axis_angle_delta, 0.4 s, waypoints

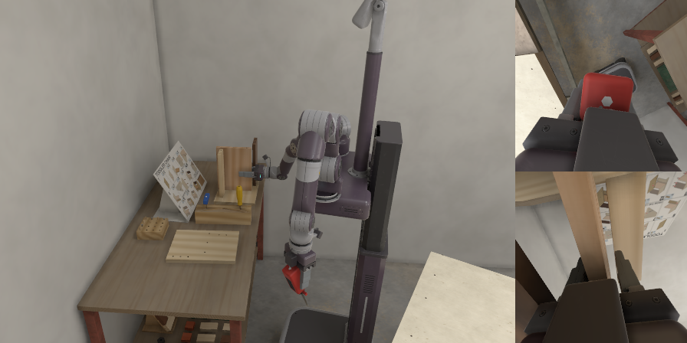R 565 -440 894, 99 17 -1, -17 99 -1, 46. L 89 477 1025, 0 1 -100, 77 -64 0, 46. Base. Camera -50 1461 1908, 24 -86 -45, -96 -26 0

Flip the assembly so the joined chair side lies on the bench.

right position: -8.3 -1.7 0.8; rotation: -0.10 0.35 0.93 0.3
left position: 0.0 0.0 0.1; rotation: 0.78 -0.62 -0.02 0.1; gripper: 3.6
base: 0.0 0.0 0.0
